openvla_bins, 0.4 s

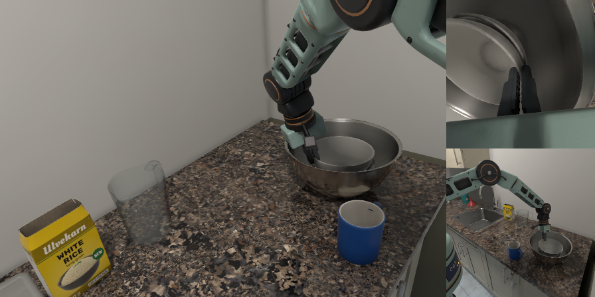R 223 39 806, 40 77 49, -90 44 3, 3. Camera 520, -12 -87 -48

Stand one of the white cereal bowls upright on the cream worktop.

124 93 109 129 130 126 0
